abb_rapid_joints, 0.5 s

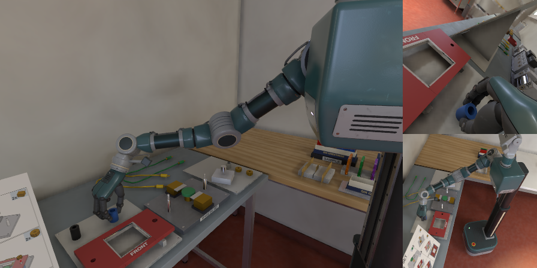R joints 48 7 -39 46 64 -64 -61, 637 18 27, 0 -1 -100, 27 96 0, 21, tips 15 27 124, 24 63 125, 6 63 125, -10 40 61, -21 40 55. Torso joints 854. Base. Camera 185 488 477, 29 -91 -31, -95 -30 -1
MoveAbsJ [47.6,6.9,-39.5,46.3,63.7,-63.8,-61.0], vmax, fine, tool0;
g_MoveTo 20.8;
Set_thumb [15.4,26.9,124.0];
Set_index [23.7,62.6,125.4];
Set_middle [6.0,62.9,125.1];
Set_ring [-9.9,40.3,61.0];
Set_little [-21.2,39.9,55.2];
Set_torso [854.4];
Set_base [0.0,0.0,0.0];

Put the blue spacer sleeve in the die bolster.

MoveAbsJ [41.1,14.8,-38.8,67.8,55.7,-64.6,-37.8], vmax, fine, tool0;
g_MoveTo 6.2;
Set_thumb [17.6,44.6,118.6];
Set_index [21.9,52.6,122.4];
Set_middle [5.6,54.9,122.0];
Set_ring [-9.9,41.3,57.5];
Set_little [-21.3,41.1,52.2];
Set_base [0.0,-0.1,0.0];
